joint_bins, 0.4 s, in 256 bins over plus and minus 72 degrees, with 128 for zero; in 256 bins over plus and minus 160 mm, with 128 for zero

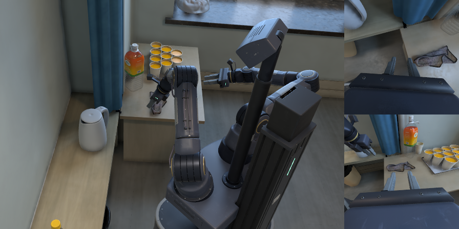R joints 102 58 75 107 0 29 85, 464 -390 197, 76 53 -38, 57 -82 1, 33. L joints -47 67 -17 73 147 -46 85, 560 -85 140, 41 19 -89, 42 -91 0, 32. Torso joints 171. Camera -473 954 1403, 48 -56 -67, -71 -70 9

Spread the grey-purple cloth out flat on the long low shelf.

128 128 128 128 128 128 128 77 136 158 155 75 118 93 137 74 129
